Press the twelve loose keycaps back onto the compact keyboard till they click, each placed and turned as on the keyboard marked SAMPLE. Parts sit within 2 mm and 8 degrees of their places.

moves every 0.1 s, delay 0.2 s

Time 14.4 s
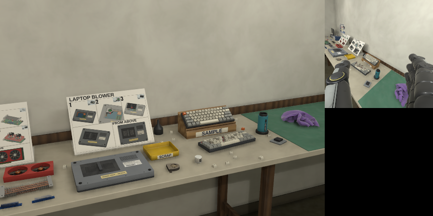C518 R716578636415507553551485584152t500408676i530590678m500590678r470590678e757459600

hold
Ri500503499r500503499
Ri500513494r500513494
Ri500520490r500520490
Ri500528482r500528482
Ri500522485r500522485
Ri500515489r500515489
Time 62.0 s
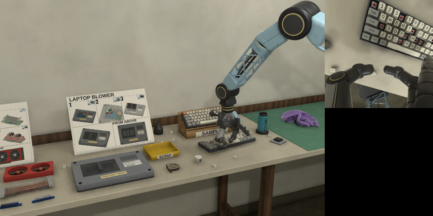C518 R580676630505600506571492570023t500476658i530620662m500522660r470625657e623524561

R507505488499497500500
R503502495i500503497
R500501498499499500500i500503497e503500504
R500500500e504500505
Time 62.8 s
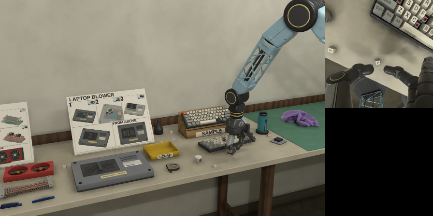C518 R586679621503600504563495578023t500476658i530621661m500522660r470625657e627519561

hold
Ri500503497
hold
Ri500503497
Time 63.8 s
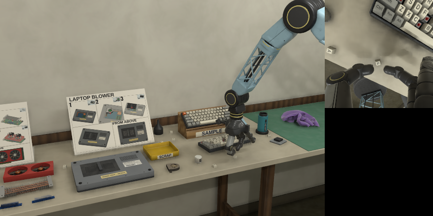C518 R586681621503600504563495578023t500476658i530619662m500522660r470625657e626520562

R500512500
R500507500i500505496
R500503500
hold
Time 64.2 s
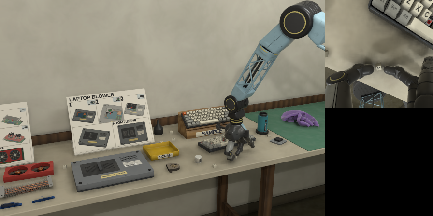C518 R586688621503600504563495578023t500476658i530621660m500522660r470625657e625525563

Rt500501500i500501499m500499500
Rt500505500m500495500
hold
Rm500495500
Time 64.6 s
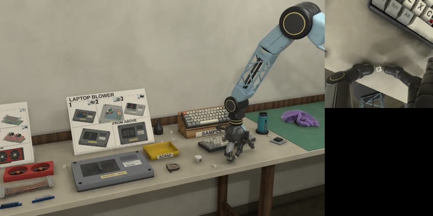C518 R586688621503600504563495578023t500476658i530625657m500522660r470625657e625525564

Rt500504500m500495500
Rm500495500
Rt500499500m500499500
Rt500500499i500497503m500498498r500497503
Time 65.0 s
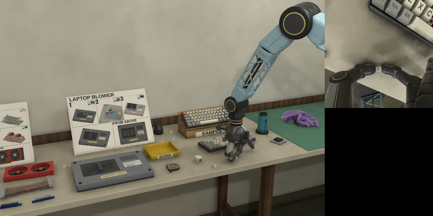C518 R586688621503600504563495578013t500480658i530625657m500516660r470625657e625525564

Ri500495504r500494505
Rt500502499i500495505m500496499r500494505
Rm500497499
Ri500495504r500495504
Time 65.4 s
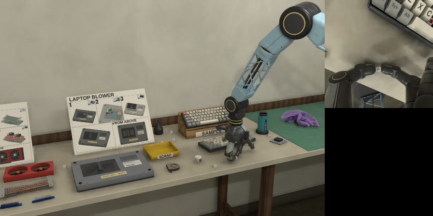C518 R586688621503600504563495578012t500480658i530623659m500515660r470623659e625525564

Ri500496503r500495504
hold
R500498500i500497502
R500495500i500497502
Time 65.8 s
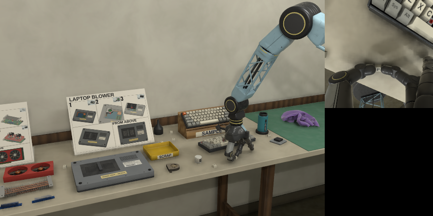C518 R586688621503600504563495578011t500480658i530617663m500515660r470616664e625525564

R501489502500501500500
R501483505
R503479515500503500500
R506478526500506500500
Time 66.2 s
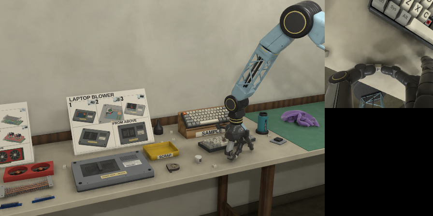C518 R586686621503600504563495577011t500480658i530614665m500515660r470614666e625524563

R509481536500508500500
R510485543499509500500
R511488548499510500500e513512523
R512491550500511500500e513515524
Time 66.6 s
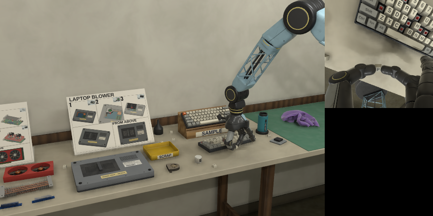C518 R588677631503600504569495572011t500480658i530614666m500515660r470614666e629521565

R512495550500511501500e511520524
R512500549500511501500e509526524
R511504547500510501500e508529523
R510506544501509500500e508530522
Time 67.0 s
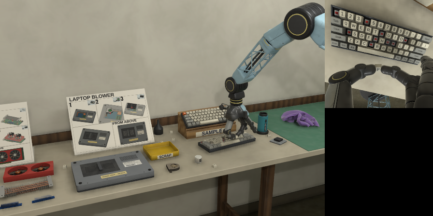C518 R592673652504600502580496560011t500480658i530614666m500515660r470614666e633528575

R508506536501508500500e507527519
R506506528501506501500e506522514
R504504518501504501500
R502502510
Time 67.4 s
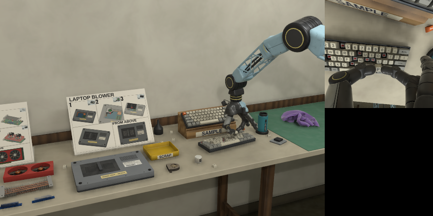C518 R596676671504600501587496549011t500480658i530614666m500515660r470614666e636541584

R500500504
hold
hold
hold
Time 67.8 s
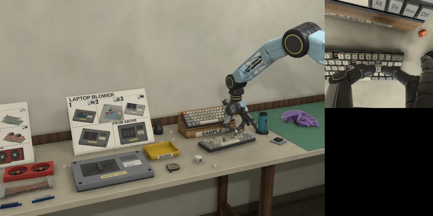C518 R597677676503600501589496545011t500480658i530614666m500515660r470614666e638545587

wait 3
R500503500
R500506501
R500509501
R500509500
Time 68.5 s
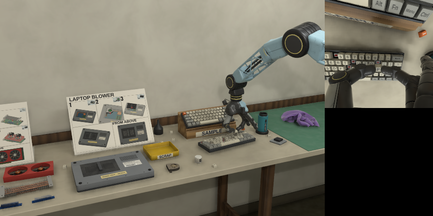C518 R597677676503600502589496546011t500480658i530614666m500515660r470614666e638545587

R500508500
R500505500m500498500
Rt500501500m500499500
Rt500499500m500501500
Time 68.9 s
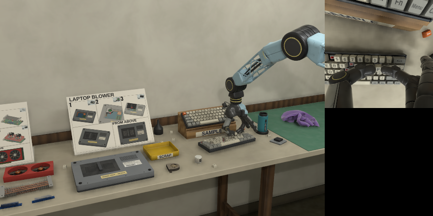C518 R597681676503600502589496546011t500480658i530614666m500515660r470614666e637548588

hold
Rt500498500m500501499
Rt500497501m500501500
Rt500496501m500502500
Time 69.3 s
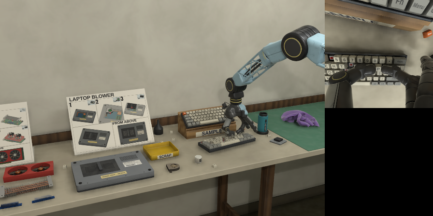C518 R597681676503600502589496545012t500480657i530614666m500516661r470614666e637548588

Rt500496501m500502500
Rt500496502
Rt500496502
Rt500496502
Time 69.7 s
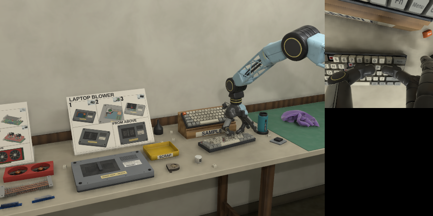C518 R597681677503600502589496545015t500479657i530614666m500517660r470614666e637548588

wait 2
R501498499501500498500t500497502
R503494499502500496500
R507493502502500495500
R511494505503500494500t500502500i500504497m500501500r500504497
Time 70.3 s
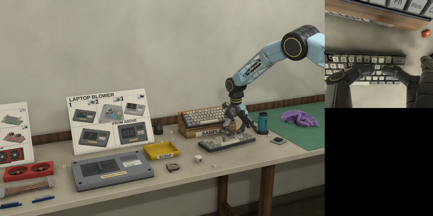C518 R597681676505600502589495545019t500475659i530614666m500518660r470614666e637548588

R511498505502500495500t500504499i500507494r500507494
R507500503501500497500i500509493r500508493
R503502501i500507494m500501500r500507494
R500505500i500505496r500505496
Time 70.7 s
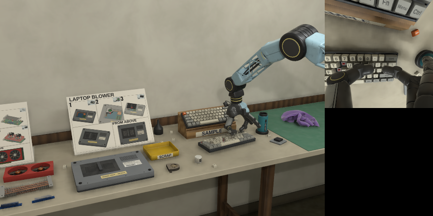C518 R602679678512599506588487545018t500477659i530619661m500519660r470619661e634548585

R498508500
R498509500r500501499
R500508500
hold
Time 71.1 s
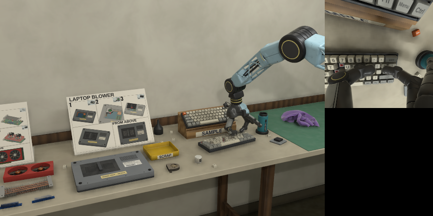C518 R601681678512599506588487545016t500480657i530624657m500519660r470624657e634549586

R501505500
Rt500497503
R501504500
R501501500t500496504
R502496499501501499500
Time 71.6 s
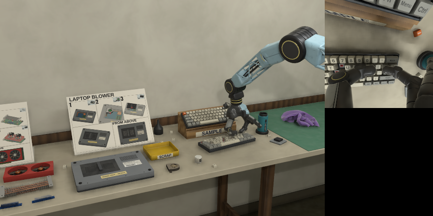C518 R601681678511599506588487545016t500480656i530624657m500519660r470624657e634550586

R505483496
R509469493t500496502m500501500
R513459491501502501500t500498499m500503500
R518461488
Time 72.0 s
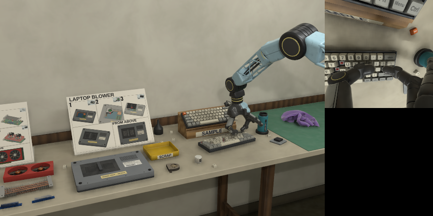C518 R603675677512599507589486544019t500477660i530624657m500519660r470624657e635542583

R523471485500503501500
R529484484500503502500t500500499
R535500486501504502500
R539511490502505503500
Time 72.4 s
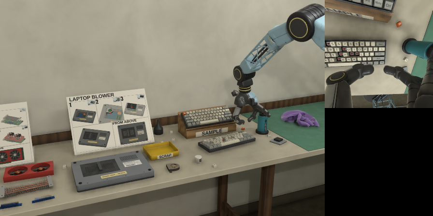C518 R611663672510599508590488541023t500476658i530624657m500522660r470624657e638529579

R541520497502505503500
R543524507502505503500
R542526518502506503500
R538523525502505503500e525515526
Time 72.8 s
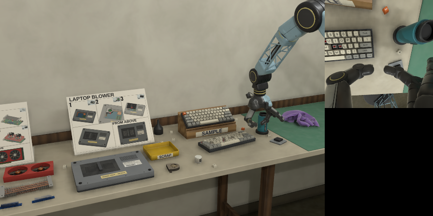C518 R627668670506599510593491535023t500476658i530624657m500522660r470624657e644520579

R531519526502504503500e524515524
R524515523502503502500e519514519
R515510516501502501500
R508505509501501501500
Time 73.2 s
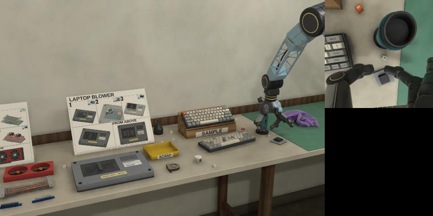C518 R642677680503599512596494528023t500476658i530624657m500522660r470624657e654526589

R503501504
hold
R500499500
hold
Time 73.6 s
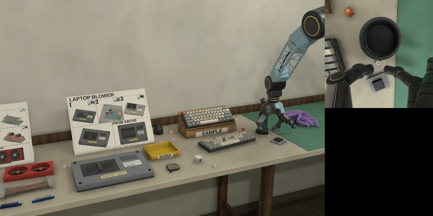C518 R645679684502599513596495527023t500476658i530624657m500522660r470624657e658529593

hold
R500500500
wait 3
R500502500
R500505500
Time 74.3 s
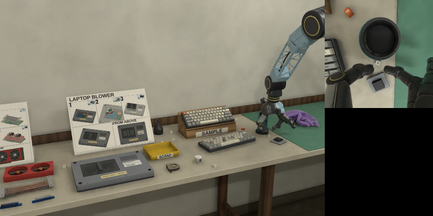C518 R645679684502599513596495526023t500476658i530624657m500522660r470624657e658529593

R500510501
R499514501
R499516501
R500515500
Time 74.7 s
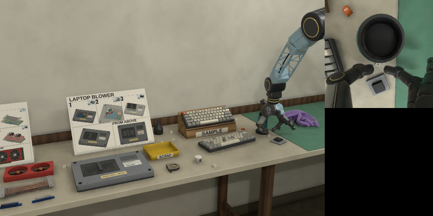C518 R645682684502599513596495526023t500476658i530624657m500522660r470624657e658531594

R500511500
R500507500
hold
hold
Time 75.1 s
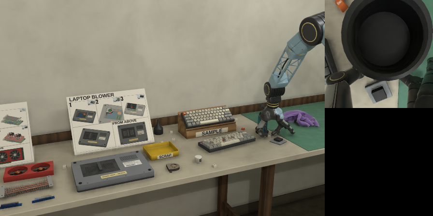C518 R645688684502599513596495526023t500476658i530624657m500522660r470624657e657535596

Rt500502500m500498500
Rt500505500m500495500
Rm500495500
Rt500504500m500495500
Rt500503500m500495500
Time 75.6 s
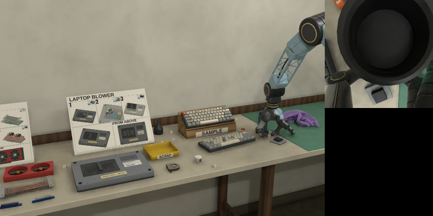C518 R645688684502599513596495526018t500478658i530624657m500520660r470624657e657536596

Rt500503500m500495500
Rt500499500m500498499
Rt500499499i500496504m500498498r500496504
Rt500502499i500493506m500496498r500494505
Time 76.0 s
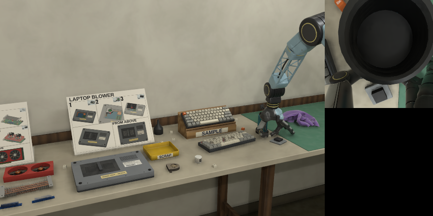C518 R645688684502599513596495526012t500481658i530624657m500516661r470624657e657536596

Ri500493506r500493506
Ri500496503
Rt500502499i500497502r500495504
Ri500497502
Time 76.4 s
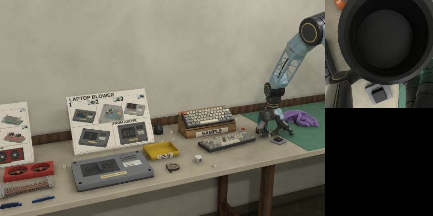C518 R645688684502599513596495526011t500480658i530618663m500515660r470618662e657536596

Ri500496503
R500497499
R500494499
R499488497
